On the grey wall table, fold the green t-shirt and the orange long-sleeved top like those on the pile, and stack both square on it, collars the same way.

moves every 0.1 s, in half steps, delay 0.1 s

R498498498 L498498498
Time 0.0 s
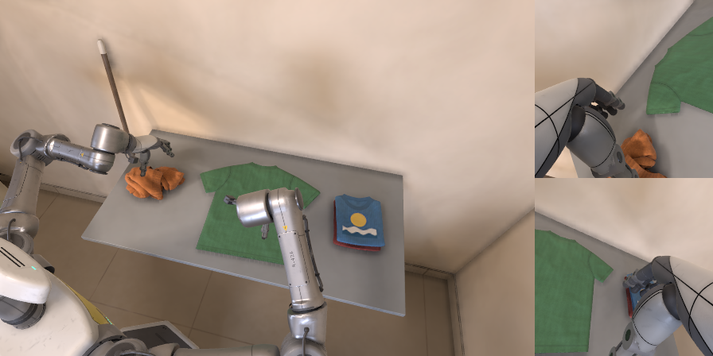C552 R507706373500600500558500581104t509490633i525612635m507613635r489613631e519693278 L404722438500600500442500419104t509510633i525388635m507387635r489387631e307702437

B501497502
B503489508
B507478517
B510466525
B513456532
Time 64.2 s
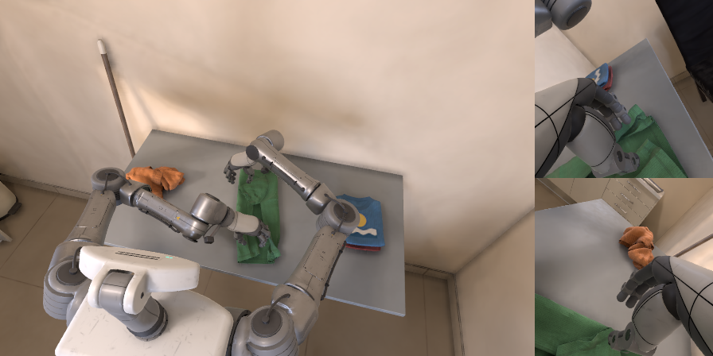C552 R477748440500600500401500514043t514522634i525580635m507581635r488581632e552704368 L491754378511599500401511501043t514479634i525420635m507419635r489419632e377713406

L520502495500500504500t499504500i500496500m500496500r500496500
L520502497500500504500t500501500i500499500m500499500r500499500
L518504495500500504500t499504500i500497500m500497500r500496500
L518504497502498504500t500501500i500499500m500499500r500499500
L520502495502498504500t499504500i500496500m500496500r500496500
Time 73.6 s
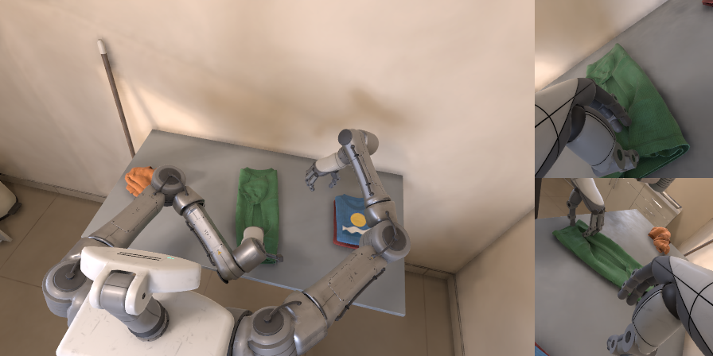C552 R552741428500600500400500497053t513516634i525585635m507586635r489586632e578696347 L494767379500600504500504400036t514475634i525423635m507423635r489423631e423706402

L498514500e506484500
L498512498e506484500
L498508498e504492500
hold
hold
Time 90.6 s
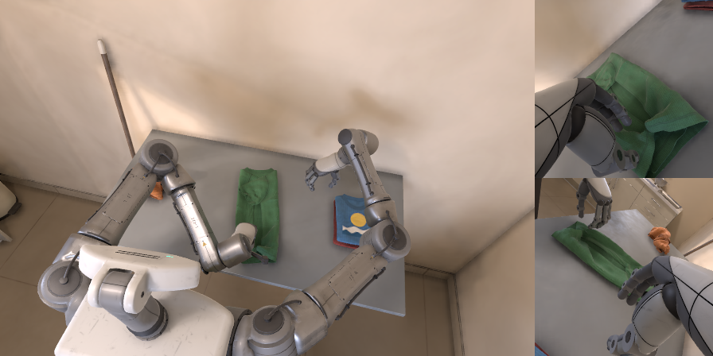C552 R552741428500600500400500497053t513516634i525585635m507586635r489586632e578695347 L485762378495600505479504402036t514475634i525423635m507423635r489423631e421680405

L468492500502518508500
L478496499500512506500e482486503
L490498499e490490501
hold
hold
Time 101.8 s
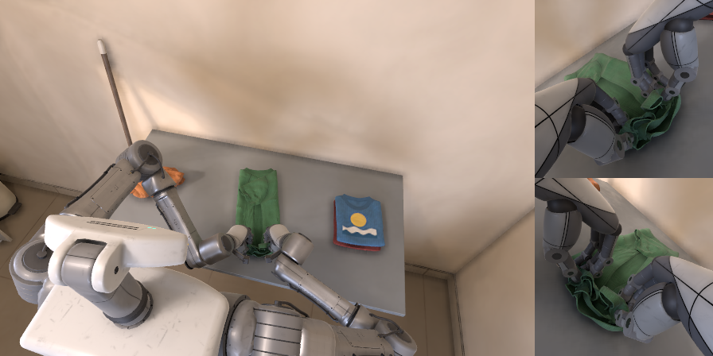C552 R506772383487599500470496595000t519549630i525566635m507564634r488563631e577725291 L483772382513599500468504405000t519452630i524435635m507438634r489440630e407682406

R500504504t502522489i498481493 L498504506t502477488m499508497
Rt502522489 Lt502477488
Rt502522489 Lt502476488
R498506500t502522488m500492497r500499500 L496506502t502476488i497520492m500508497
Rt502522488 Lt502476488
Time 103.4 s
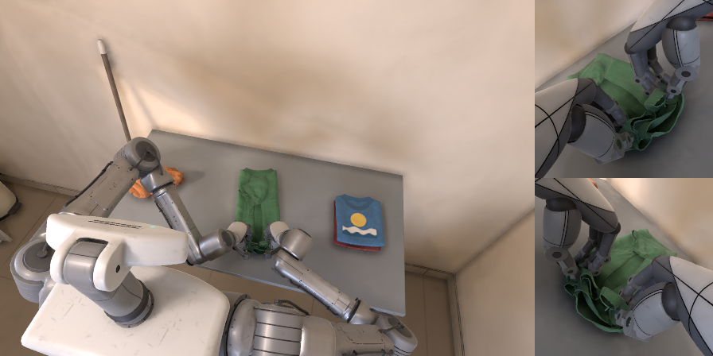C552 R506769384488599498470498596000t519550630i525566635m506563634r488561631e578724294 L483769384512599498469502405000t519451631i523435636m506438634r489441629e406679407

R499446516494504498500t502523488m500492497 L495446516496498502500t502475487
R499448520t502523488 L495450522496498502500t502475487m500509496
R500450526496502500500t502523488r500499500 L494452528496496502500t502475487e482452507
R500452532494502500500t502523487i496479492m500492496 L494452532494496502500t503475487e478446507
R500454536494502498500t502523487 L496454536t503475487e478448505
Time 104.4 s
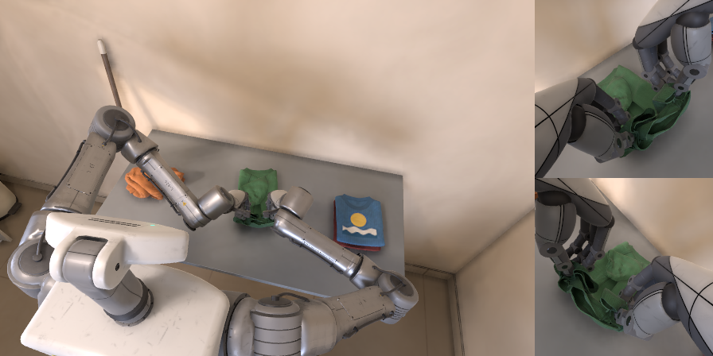C552 R507743401491599489475508597000t519550631i525566635m506561634r489559631e579709322 L481743401509599489476491403000t518451631i529437636m507437635r489441629e393652410

R499470554496504498500t502524487r500499500 L495470554496498500500t503473486
R497472554496502500500t502524487 L495472556496496502500t503473486
R497476558496502500500t502524487 L495476558496496502500t503473486
R497480560496504498500t502524487 L497480560496498502500t503473486m499512495
R497484560496504498500t502524487 L497484560496498500500t503473486i492521491e494484498
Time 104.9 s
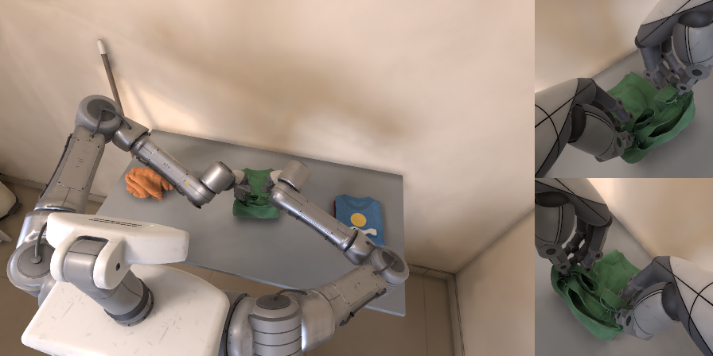C552 R507737414491598485478513597000t519550631i525566635m506561634r489558631e575705333 L480737414509598485478487403000t519451632i530438636m506438635r489441629e390645409

R497488560496504498500t502524487 L497488560496498500500t503473486
R497492560496502498500t502524487 L495492560496496502500t503473485i491521491
R497496560496502498500t502524487 L497496560496496502500t503472485m501511495
R497498558496504498500t502524487 L497498560496498500500t503473485
R497502554496504500500t502524487 L497502556496498500500t503473485i496524490e510504501
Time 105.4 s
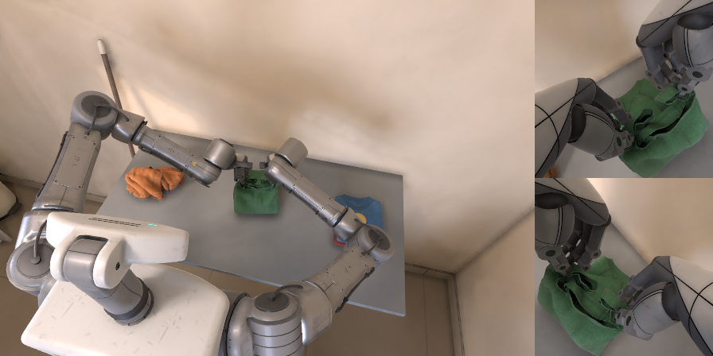C552 R506735432492598480481518596000t519550631i525566635m506560634r489558631e566700349 L480735432508598480481482404000t519450632i524436636m506440635r489441629e389643409

R496502534t502524487 L496502534t503473485i497525489
Rt502524487 L497500510t503472485
Rt502524487 Lt503472485
R500496494t502524487 L498496496t503472485i491521491m499512494
Rt502524487 Lt503472485i489519492
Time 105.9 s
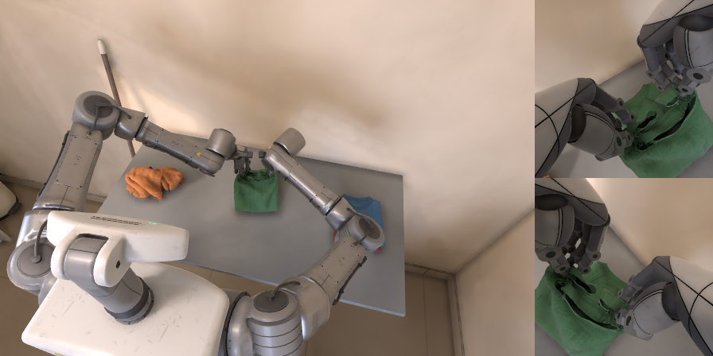C552 R506735438492597478482520596000t519550631i525566635m506560634r489558631e563699352 L479736438508597478481480404000t519450632i532441635m507439636r489441629e390643409

Rt502524487 Lt503472485
Rt502524487 Lt503472485
Rt502524487 Lt503472485i495524489
Rt502524487 Lt503472484i498526488
Rt502524487 Lt503472485
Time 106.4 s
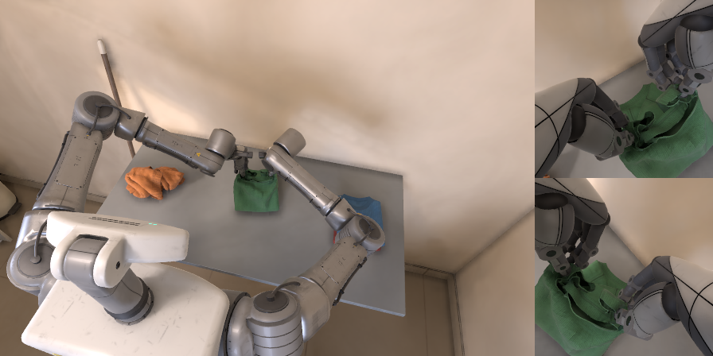C552 R506735438492597479482520596000t519550631i525566635m506560634r489558631e563699351 L479736438508597479481480404000t519450632i525436637m507440636r489441629e390643409

Rt502524487 Lt503472485i493523490
Rt502524487 Lt503472485i496525489
Rt502524487 Lt503471485
Rt502524487 Lt503471484
Rt502524487 Lt503472485
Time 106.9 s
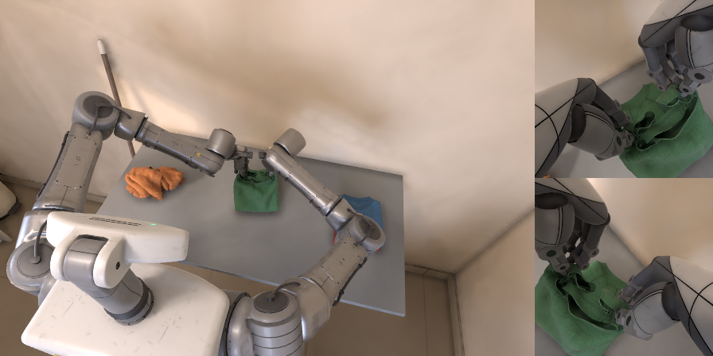C552 R506735438492597479482520596000t519550631i525566635m506560634r489558631e563699351 L479735438508597479481480404000t519450632i527437637m507440636r489441629e390643409

Rt502524487 Lt503472484
Rt502524487 Lt503472484
Rt502524487 Lt503471484
Rt502524487 Lt503472484
Rt502524487 Lt503472484
R498498502t502524487 L498500502t503472484
R499504522498502498500t502524487 L497504522498498500500t503472484
R501510544496502498500t502524487 L493510544496498502500t503472484
R503516554494502498500t502524487 L491516554494498502500t503472484
R503520552494502500500t502524487 L491520554494496500500t503472484i494524489
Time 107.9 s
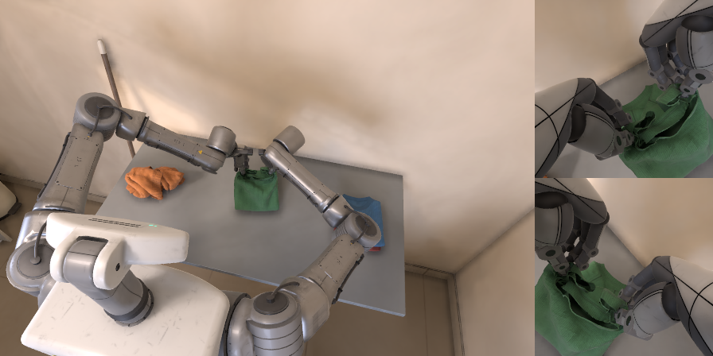C552 R506736443492597477483521596000t519550631i525566635m506560634r489558631e560698355 L479736443508597477482479404000t519450632i527437637m507440636r489441629e390644409

R501520548496504500500t502524487 L491522550496496500500t503472484
R503522544498504498500t502524487 L491524546498498500500t503472484e522524501
R502528540498504498500t502524487 L492528540498498502500t503472485e528530502
R502532538496504498500t502524487 L494530538496496502500t503472485e528540502
R502534536496502498500t502524487 L494536536496496500500t503472484e530544502
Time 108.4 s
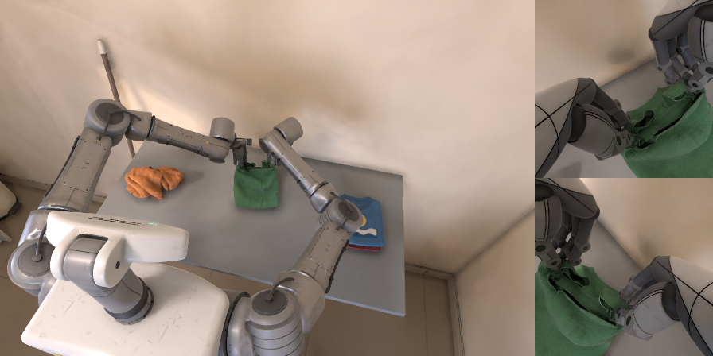C552 R507744457492596472486527595000t519551631i525566635m506560634r489558631e547696365 L477744457508596472485473405000t519450632i526437637m507440636r489441629e396652410

R500536532496502498500t502524487 L496538534496496500500t503472484
R498540526498504498500t502524487 L496540528496496502500t503472484
R499540522498504498500t502524487 L499538522496498502500t503472484
R499542516496502500500t502524487 L497544516496498500500t503472485
R499544512496502500500t502524487 L497544514498496500500t503472485
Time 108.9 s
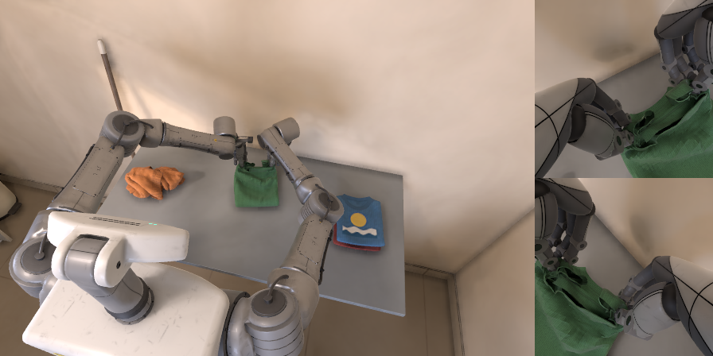C552 R507754465492594468489531594000t519551631i525566635m506560634r489558631e537695370 L476754465508594468488469406000t519450632i526437637m507440636r489441629e401660409

R500546508496504498500t502524487 L498546508498496500500t503472484
R500542504t502524487 L500544504496498502500t503472484
R498526498498502498500t502524487 L498526500t503472484
Rt502524487 L498508496t503472484
Rt502524487 Lt503472484
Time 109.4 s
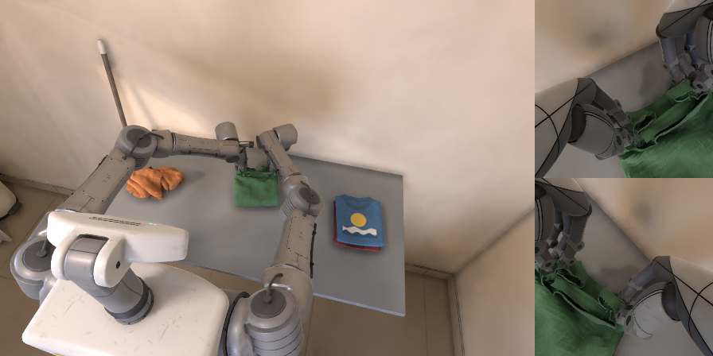C552 R507765467492593464491535593000t519551631i525566635m506560634r489558631e524695374 L476765467508593464490465407000t519450632i526437637m507440636r489441629e406671408

Rt502524487 Lt503472485
R500496494t502524487 Lt503472485
Rt502524487 Lt503472484
Rt502524487 Lt503472484
Rt502524487 Lt503472484
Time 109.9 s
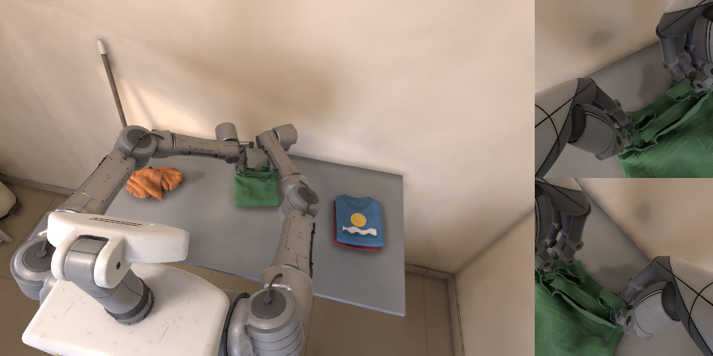C552 R507765467492593465491535593000t519551631i525566635m506560634r489558631e524695374 L476765467508593465490465407000t519450632i526437637m507440636r489441629e406671408

Rt502520490i498481493m500493497 Lt503473485m499512494
R500496496502500500500t501515493i498484494m500495498 L498496500502498498500t501483492i496517493m499508496r500499501
R500494498504500500500t500512494i498486495m500496498 L498496502504498498500t499499499i498508497m499503498r500498502
R498494500504500500500t499505498i498490497m501498499r500502501 L498494502504500500500t498512502i499500498m500497499r500495502
R498494500504500502500t498493502i499495499m501502500r500505501 L498494502t498510502i499503498m500499499r499499501
R498494500t497486503i500501500m501506501r500508500 L500494502504500500500t498512502i499498499m501496500r499496500
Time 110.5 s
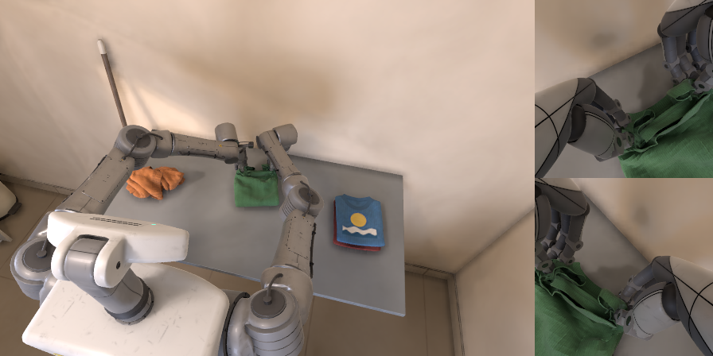C552 R507765468492594466491533594000t519550631i525565635m506561634r489559631e525696374 L476765468509594466490467406000t518454633i526438636m506440635r489439631e406671408

R500494498504500500500t498487503i499500500m500504501r500505500 L500494502504500498500t499506501i499498500r500498500
R498492498504500500500t498486502i500505500m500506501r500506500 L498494502504500498500t499506500i500494500m500495500r500494500
R500494498504500500500t499495501i500501500m500502500r500502500 L498494502t500501500i500497500m500498500r500498500
R498494500504500500500t499496500i500504500m500504500r500505500 L500494502504500500500t499503500i500495500m500495500r500495500e510502495
R498494500504500500500t500500499i500501500m500501500r500502500 L500494502t500501500i500498500m500498500r500498500e512502495
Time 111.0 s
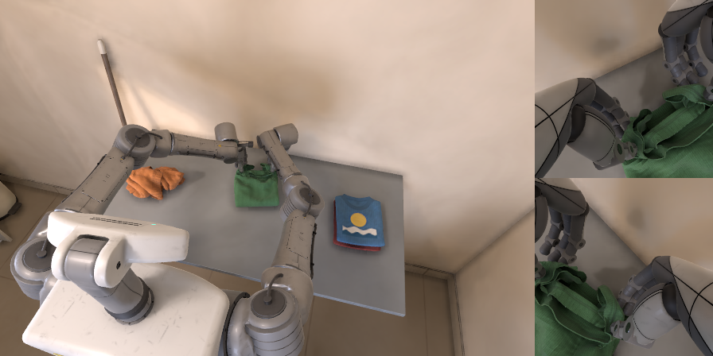C552 R507764470491595469491530595018t516533635i525567635m507567635r488567631e526696374 L476764470509595469490470405015t516466634i525434635m507434635r489433631e405670408

R498494500t499497500i500505500m500504500r500505500 L498494502504500498500t499505500i500495500m500495500r500495500e508504498
R500494500504498500500t500499500i500502500m500501500r500501500 L498496504506500498500t500502500i500498500m500498500r500498500
R500494504508500500500t499496500i500504500m500504500r500504500 L498496508508500498500t499505500i500495500m500495500r500495500
R500494506512500501500t500498500i500502500m500502500r500501500 L499496510510500499500t500502500i500498500m500498500r500498500
R498496508512500503500t500498500m500502500r500502500 L499496510512500499500t500502500i500498500m500498500r500498500
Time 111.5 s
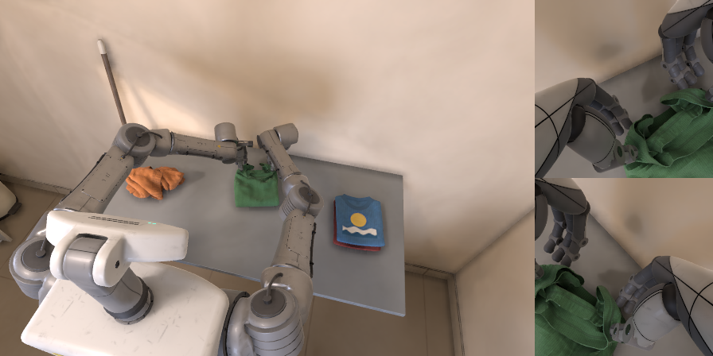C552 R507763472491596473490526596024t515531634i525571635m507571635r488572631e525695374 L476763472510596473490474404024t515469634i525429635m507429635r489429631e405669408

R500496508512500503500 L497496510512500499500
R499494510512500501500 L497496510512500499500
R499494510512500501500r500499500 L497498512510500499500i500501500r500501500
R499496510512500501500 L499498512510500499500
R499498510512500501500i500499500 L499496512512500499500t500499500m500501500
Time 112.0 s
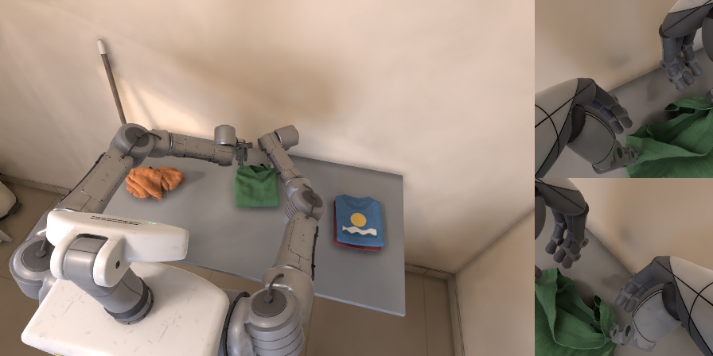C552 R507763476489598483490516598027t515529634i525573635m507572635r488573631e527697372 L476763476511598483490484402027t515471634i525428635m507427635r488427631e404670408

R500496508512500501500t500501500m500499500 L499496510512500499500t500496499
R500490506512498501500t500499500i500501500m500501500r500501500 L496492508512500499500t500495499
R504478498510494501500t500499500i500501500 L490478501510504501500t500498499
R506466492508488498500i500502500r500502500e526490496 L486466493508510500500t499503500i500498500m500498500r500498500e480476505
R507460488506486498500t500499500m500501500 L483460489506512500500t499505500e476468507
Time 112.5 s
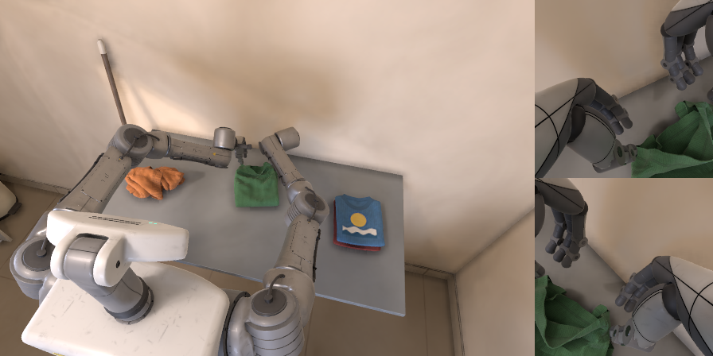C552 R508761480489599493488506599028t515528634i525573635m507573635r488573631e530699371 L476761480511599493488494401023t516467633i525428635m507428635r489428631e402670409

R507458488506486498500t500498500i500502500m500502500r500502500 L483460489506512502500t499505501i500497500m500497500r500497500
R505460488506486498500 L482460491506512502500
R505464484506484498500t500498500i500502500m500502500r500502500 L481464487506512502500t499503500i500498500m500498500r500498500
R508472470504478498500 L474474472504512502500t500502500
R508480458504472498500t500498500i500502500m500502500r500502500 L466480458502514504500t500502500i500498500m500498500r500498500
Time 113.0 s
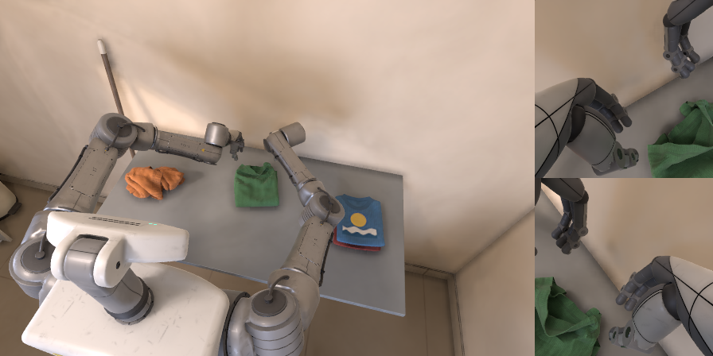C552 R510751478492600498475500597033t515526634i525575635m507575635r488576631e540697368 L471751478509600498478500403032t515473634i525425635m507425635r488424631e393661410

R507484452502470496500 L463484454502514504500t500502500
R507484452502468496500t500498500i500502500m500502500r500502500 L461484454500514504500t500502500i500498500m500498500r500498500e456474497
R507484452500468496500 L461486454500514504500e458472496
R507484452500470496500t500498500i500502500m500502500r500502500 L463486456500514504500t500502500i500498500m500498500r500498500
R507484452500470496500 L463488454500514506500
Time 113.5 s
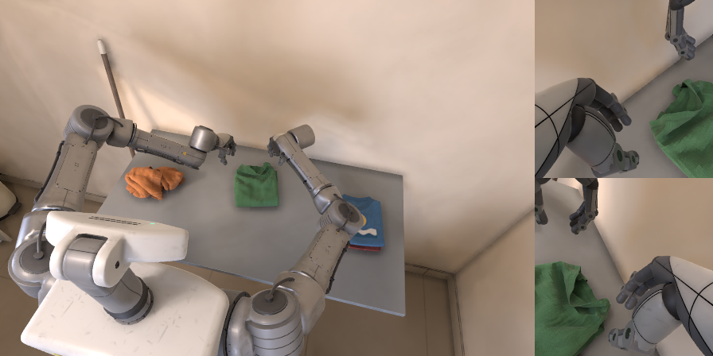C552 R512747467496600499450499586037t514524634i525578635m507578635r488578632e552697361 L462747467505600500466501406037t514476634i525423635m507422635r488422631e379654409

R507484454502470498500t500498500i500502500m500502500r500502500 L463484454500514506500t500502500i500498500m500498500r500498500
R507484452502468498500t500498500 L463484454502514504500t500502500
R506486458500472496500 L466488460500512504500
R504490474500484498500 L479494475500508502500
hold
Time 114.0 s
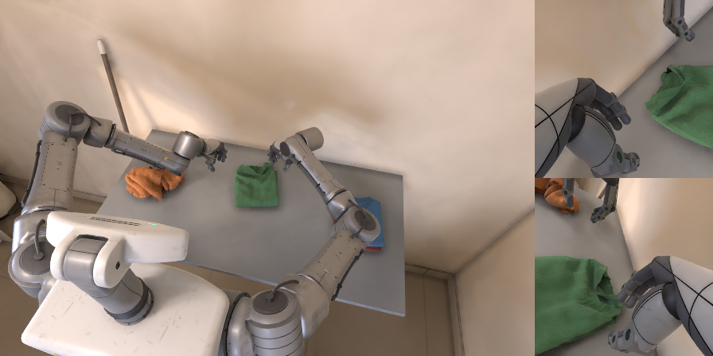C552 R514743455500600501428500569042t514522634i525580635m507580635r488581632e561695355 L452743455501600501454501411042t514479634i525420635m507420635r488420631e365649407

hold
L500498500
B502500500
B509500500
B519500500
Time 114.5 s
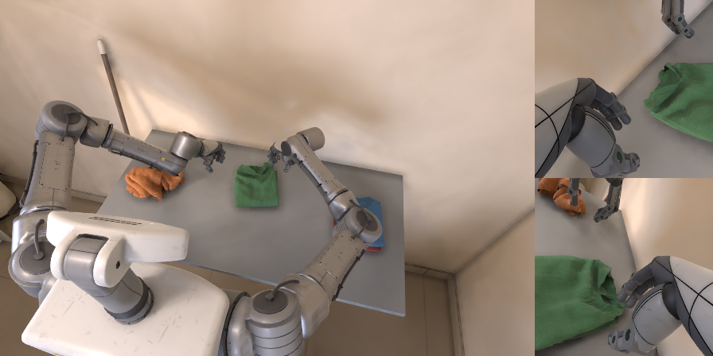C552 R514743455500600501427499568042t514521634i525580635m507580635r488581632e562695357 L452743456501600501453501412042t514479634i525420635m507420635r488420631e366649408

B528500500
R502506506498500500500 L502506506498500502500 B532500500
B528500500
B519500500
hold
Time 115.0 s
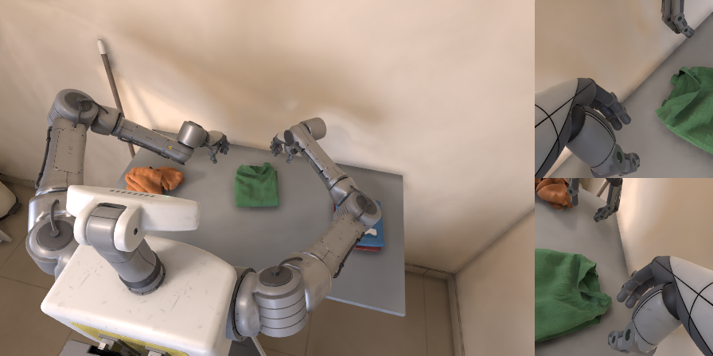C552 R518744469500600500427500568042t514521634i525580635m507580635r488581632e564695369 L455745470500600500453500412042t514479634i525420635m507420635r488420631e369649420

hold
hold
hold
hold
hold
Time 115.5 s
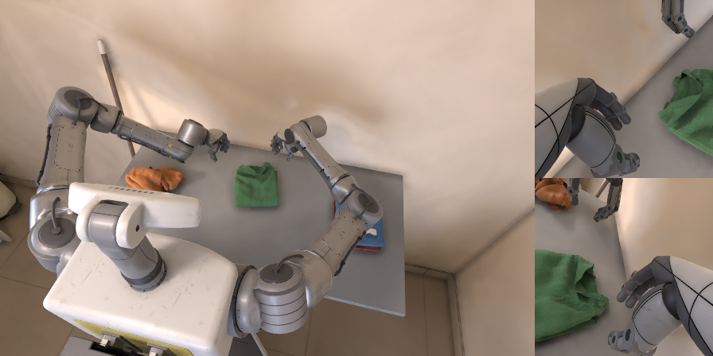C552 R518743469500600500427500568042t514521634i525580635m507580635r488581632e564695370 L455743469500600500453500412042t514479634i525420635m507420635r488420631e369648421

hold
hold
hold
hold
hold
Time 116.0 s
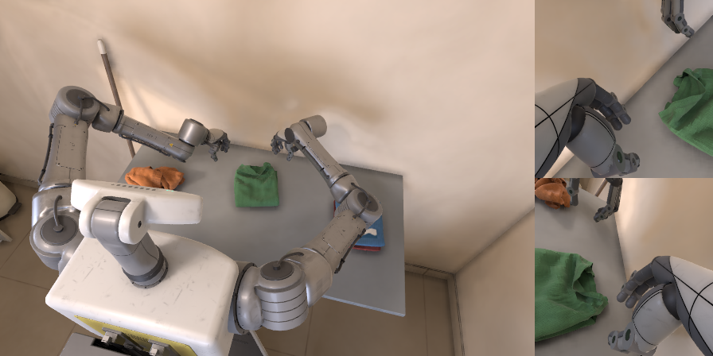C552 R518743469500600500427500568042t514521634i525580635m507580635r488581632e565695370 L455743470500600500453500412042t514479634i525420635m507420635r488420631e369648421

Le496528502
Le478554499
Le470570496
Le472580492
Le477584491
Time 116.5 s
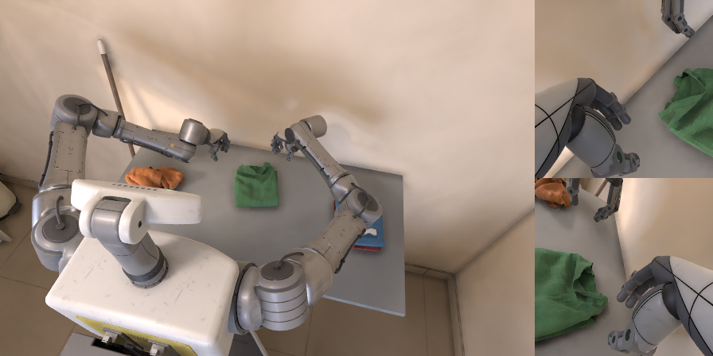C552 R518744470500600500427500568042t514521634i525580635m507580635r488581632e565695370 L455743470500600500453500412042t514479634i525420635m507420635r488420631e363661420

Le483584489
Le491586487
Le493588484
Le499586482
Le505580482
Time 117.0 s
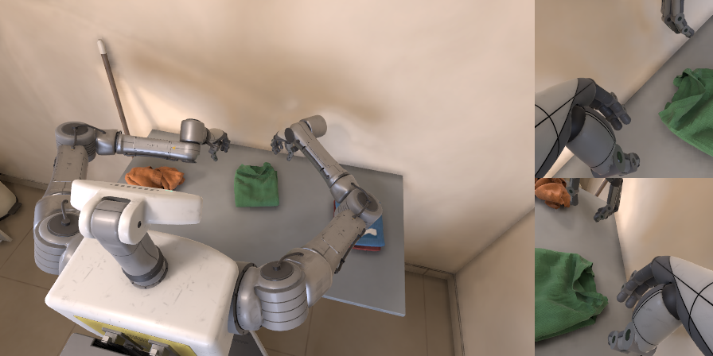C552 R518743470500600500427500568042t514521634i525580635m507580635r488581632e565695370 L455743470500600500453500412042t514479634i525420635m507420635r488420631e359683416

hold
hold
hold
hold
R489498487500486500500 L486492497500502500500
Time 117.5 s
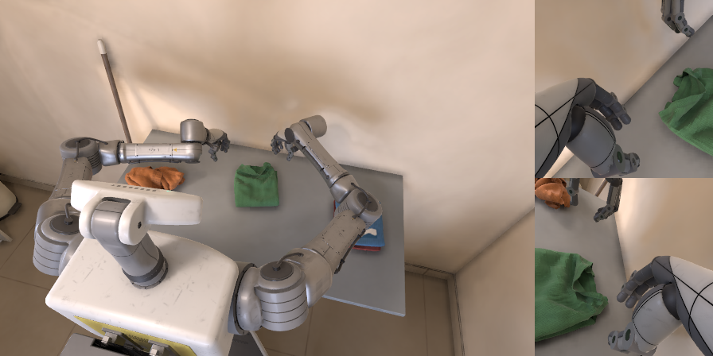C552 R518743470500600500427500568042t514521634i525580635m507580635r488581632e565695370 L455744470500600500453500412042t514479634i525420635m507420635r488420631e359688415

R479500479500472500500t500501500r500499500 L470488498500504500500
R475500477500466500500i500499500m500499500 L462488500500506500500
R475500479500466500500i500498500 L462488500500506500500
R475500479500466500500t500504500r500499500 L464488500500506500500
R475500477500466500500t500501500m500499500r500499500 L466488500500506500500
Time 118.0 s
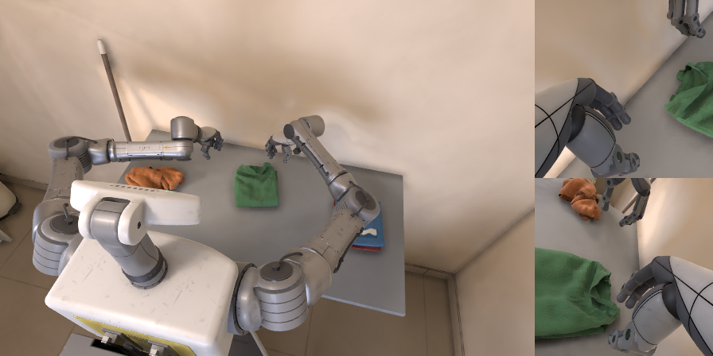C552 R513744465500600500412500548041t514522634i525579635m507579635r488580632e563695371 L447741470500600500449500414042t514479634i525420635m507420635r488420631e353686413

R477500475500466500500t500503500i500498500m500499500 L464488500500504500500
R477500477500466500500t500499500i500499500m500498500r500499500 L464486500500504500500
R477500477498466500500t500499500 L466486500500506500500
R475500477498466500500t500501500r500498500 L464486502500506500500
R475500477500466500500t500501500r500499500 L464488500500506500500
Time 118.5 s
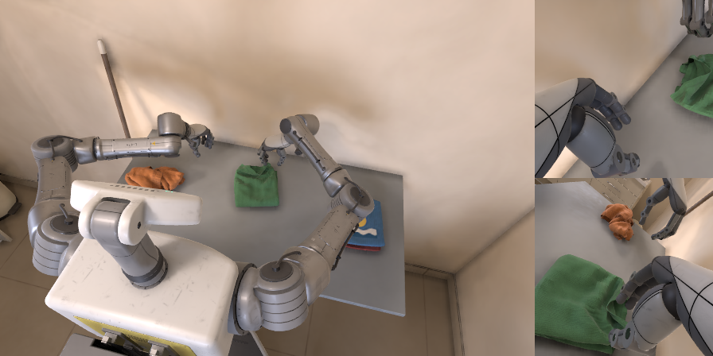C552 R506745459500600500401500515037t514524634i525577635m507577635r488578632e559694375 L437738471500600500445500417042t514479634i525420635m507420635r488420631e343681409

R477500477500466500500i500499500m500499500r500499500 L466488500500506500500
R477502477500466500500t500504500i500498500 L466488500500504500500
R477502477498466500500t500501500m500499500r500499500 L466488500500504500500
R477502475498466500500t500504500i500498500m500499500 L466488500500506500500
R477500477500466500500t500499500i500499500m500499500r500498500 L464486500500506500500
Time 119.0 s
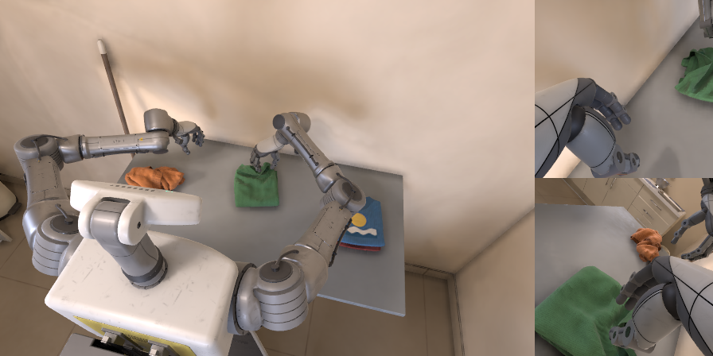C552 R500746453500600500401500484033t515527634i525575635m507576635r488577631e554694379 L428735472500600500441500420042t514479634i525420635m507420635r488420631e336676405

R477500477500466500500r500499500e473488520 L466486498500504500500
R477500477500466500500t500499500 L466486498500504500500
R481502477500466500500 L468488500500506500500
R483506477500466500500r500499500 L468490500500506500500
R481508477498468500500m500499500 L468490500500506500500
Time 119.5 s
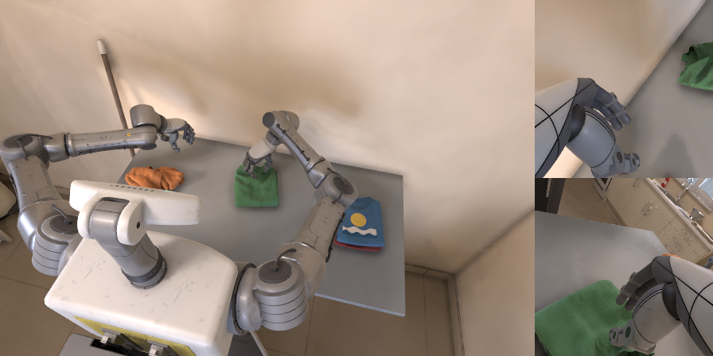C552 R495746448500600501410500457032t515526634i525575635m507575635r488576631e549692382 L420733472500600501437501422042t514479634i525420635m507420635r488420631e331673402

R481508477498468500500 L470490498500506500500
R483506477500468500500 L470490500500504502500
R481506477500466500500 L472490498500504502500
R483508477500466498500t500501500i500499500 L470490500500504500500
R481508477500468498500 L470490498500506500500
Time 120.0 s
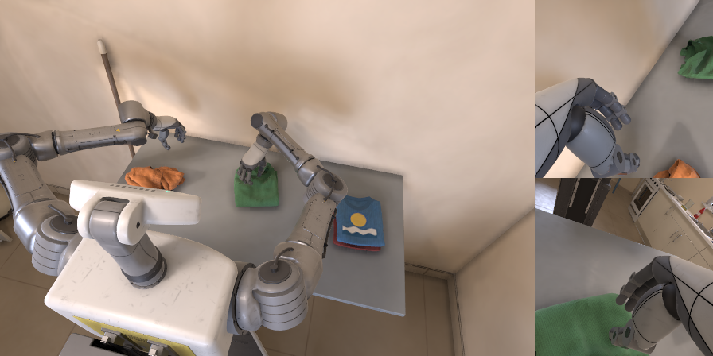C552 R489749443500600500427500432032t515526634i525575635m507574635r488575631e543693385 L411731473500600500434500425042t514479634i525420635m507420635r488420631e326668398

R483506477500468500500 L468490498500506500500
R481506477500466500500r500499500 L470488500500506500500
R483506477500466500500m500499500e471484516 L470490500500504500500
R483508477500468500500e475476519 L470490500500504500500
R483508479500468500500e473482514 L470490498500506500500
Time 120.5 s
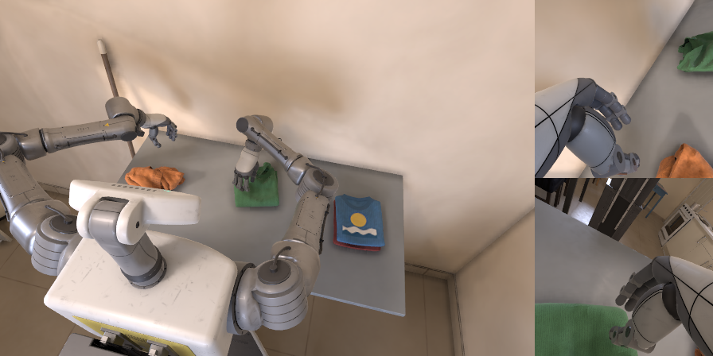C552 R485751438500600500451500413030t515527634i525574635m507574635r488574631e537692387 L403729473500600500430501429042t514479634i525420635m507420635r488420631e322664394

R481508477500466500500e471486514 L470490500
R481506477500466500500t500501500i500499500e473478516 L470488500500504500500
R483506477500468500500e475474517 L470490498500506500500
R483506477500468500500e473474516 L470488498500506502500
R483508479500468500500e469478514 L470490500500504502500
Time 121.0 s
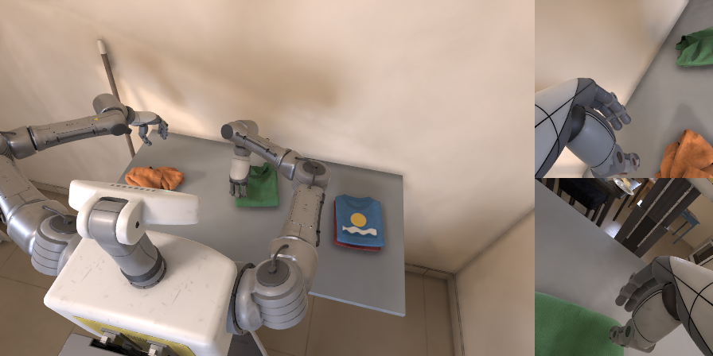C552 R480754433500600500479500402029t515528634i525573635m507574635r489574631e533687391 L394727474501600500426501432042t514479634i525420635m507420635r488420631e319660391

R485522483502470500500e467496510 L474492502500502500500
R489538489504474500500e468514504 L478496503
R492546492504476500500 L480498503
R492542494504478500500 L480498503
R496526494 L488498499
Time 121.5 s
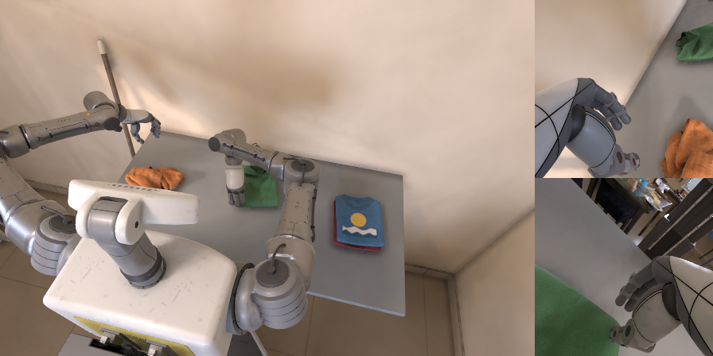C552 R476762430500600502505502400029t515528634i525573635m507574635r489574631e527686392 L387726475500600500426501433042t514479634i525420635m507420635r488420631e317658389

R498508496502496500500
L502496496
hold
hold
hold
R502498496 L502498496
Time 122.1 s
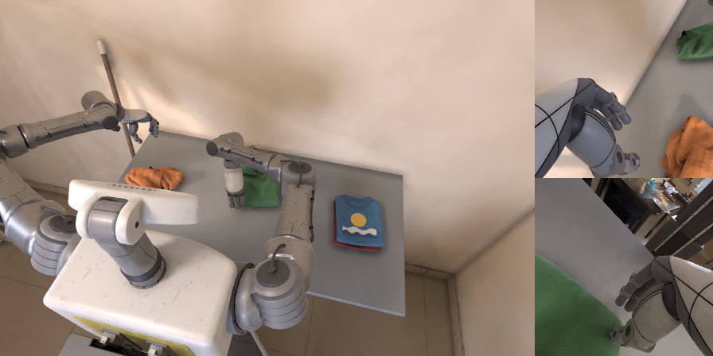C552 R475765430500600503508503400029t515528634i525573635m507574635r489574631e525688392 L386726475500600500426500433042t514479634i525420635m507420635r488420631e317658388

R504498496 L504498496
hold
hold
hold
R502504498
R502510498
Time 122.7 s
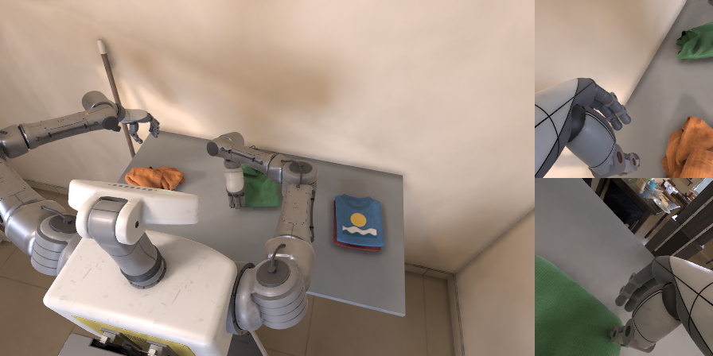C552 R476765430500600503508503400029t515528634i525573635m507574635r489574631e525688392 L387726475500600500426500433042t514479634i525420635m507420635r488420631e317658388

R504512496502502500500
R504512496
R504512496
R504514496502500500500
R504514498
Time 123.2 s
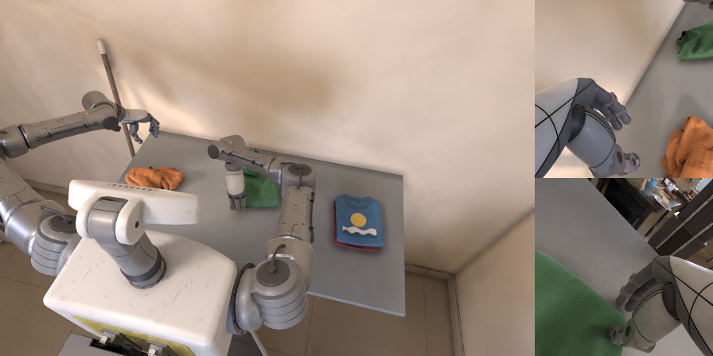C552 R476768430500600504507504400029t515528634i525573635m507574635r489574631e525690391 L387726475500600500426500433042t514479634i525420635m507420635r488420631e317658388

R504512498502502500500
hold
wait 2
R502500498
hold
R502502496
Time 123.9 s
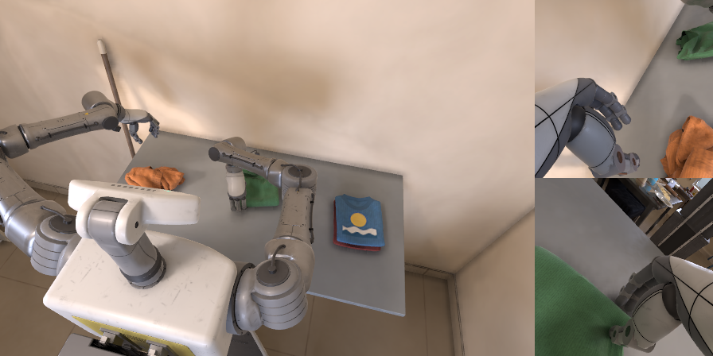C552 R477771430500600505506505400029t515528634i525573635m507574635r489574631e525692391 L386726475500600500426500433042t514479634i525420635m507420635r488420631e317658388

hold
Rt500501500
hold
R502502498
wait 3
R502502496
hold
hold
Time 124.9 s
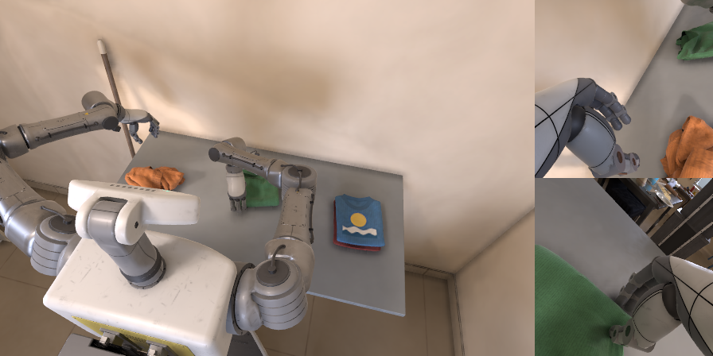C552 R477771430500600506506506400028t515529634i525573635m507574635r489574631e525692391 L387726475500600500426500433042t514479634i525420635m507420635r488420631e317658388

hold
Rt500502500i500499500m500499500r500498500
R502502498t500503499r500496500
R502502500t501509498i500496499m500498499r500495500
R502502502t500502500i500498500m500498500r500499500
Rt500506499i500497499r500498500
R502502500t501517495i499491498m500495499r500498500
